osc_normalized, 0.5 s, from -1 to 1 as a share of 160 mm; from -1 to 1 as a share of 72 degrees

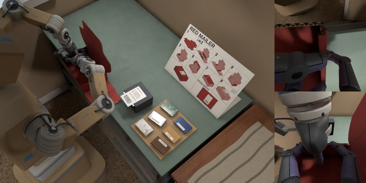R 452 190 847, 20 88 -43, 97 -22 0, 56, tips 0 -37 146, 0 35 147. L 459 194 780, 15 -3 -99, 22 98 0, 3, tips 0 14 144, 0 -6 143. Base. Camera -7 -754 1985, 39 37 -84, 69 -73 0

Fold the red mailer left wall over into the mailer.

[0.002, 0.000, -0.001, 0.000, 0.000, 0.000, 0.10, 0.000, 0.007, 0.003, 0.000, 0.000, 0.000, 0.000, -0.002, 0.009, 0.000, 0.000, 0.000, 1.00, 0.000, 0.026, 0.012, 0.000, -0.045, 0.027, 0.000, 0.000, 0.000]
